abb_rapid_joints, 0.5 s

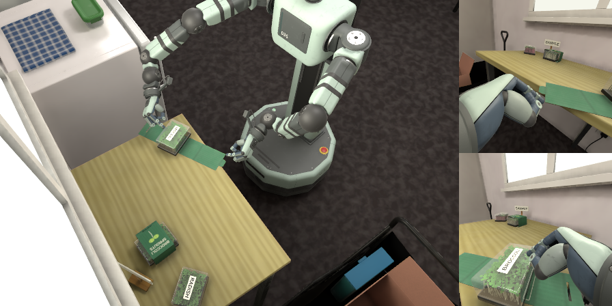R joints 89 14 -11 38 -67 7 24, 661 -139 75, -1 80 -60, 96 18 22, 0, tips 18 37 68, 15 41 105, 5 37 63, -9 34 55. L joints 82 18 28 104 -61 82 -24, 535 90 3, 70 -52 -49, -63 -77 -8, 0, tips 18 -37 68, 15 -40 104, 5 -37 62, -8 -34 55. Torso joints 681. Base. Camera 1060 657 1297, -35 -38 -86, -73 68 0
T_ROB_R: MoveAbsJ [88.5,14.0,-11.2,37.5,-66.6,6.5,23.7], vmax, fine, tool0;
T_ROB_R: g_MoveTo 0.0;
T_ROB_R: Set_thumb [18.1,37.1,67.9];
T_ROB_R: Set_index [14.9,40.8,104.9];
T_ROB_R: Set_middle [4.9,36.5,62.7];
T_ROB_R: Set_ring [-8.6,33.9,55.2];
T_ROB_L: MoveAbsJ [82.4,17.7,27.9,104.1,-61.2,81.9,-23.7], vmax, fine, tool0;
T_ROB_L: g_MoveTo 0.0;
T_ROB_L: Set_thumb [17.9,-37.0,67.8];
T_ROB_L: Set_index [14.9,-39.8,104.1];
T_ROB_L: Set_middle [5.0,-36.6,62.5];
T_ROB_L: Set_ring [-8.4,-33.7,55.4];
Set_torso [680.6];
Set_base [0.0,0.0,0.0];

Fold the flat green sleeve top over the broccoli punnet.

T_ROB_R: MoveAbsJ [89.3,12.6,-13.3,42.1,-65.3,10.5,22.5], vmax, fine, tool0;
T_ROB_R: Set_thumb [18.1,37.0,67.8];
T_ROB_R: Set_index [14.9,40.7,105.0];
T_ROB_R: Set_middle [4.9,36.0,63.1];
T_ROB_R: Set_ring [-8.6,33.9,55.1];
T_ROB_L: MoveAbsJ [74.9,20.9,38.6,97.5,-54.7,77.3,-26.4], vmax, fine, tool0;
T_ROB_L: Set_thumb [17.9,-37.1,67.9];
T_ROB_L: Set_index [14.8,-39.3,104.9];
T_ROB_L: Set_middle [4.8,-35.9,63.0];
T_ROB_L: Set_ring [-8.3,-33.4,55.5];
Set_base [0.0,0.1,0.0];
